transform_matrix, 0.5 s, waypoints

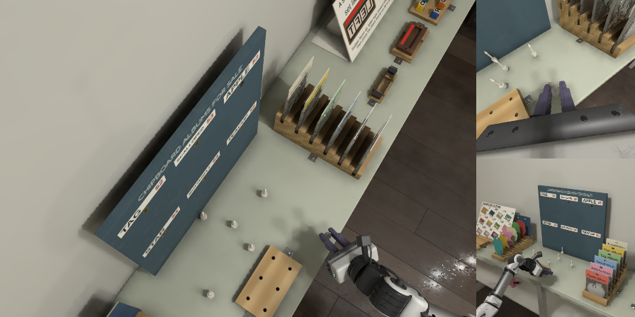R 729 -169 82, 77 -23 -60, -30 -95 -1, 17. Base. Camera 736 147 1162, 26 -27 -93, -73 -68 0
matrix: 0.567 -0.298 0.768 0.729 -0.184 -0.955 -0.234 -0.169 0.803 -0.008 -0.596 0.082; gripper: 0.017
base: 0.000 0.000 0.000

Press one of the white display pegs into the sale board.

matrix: 0.280 -0.518 0.808 0.779 -0.588 -0.758 -0.282 -0.142 0.759 -0.396 -0.517 0.155; gripper: 0.000
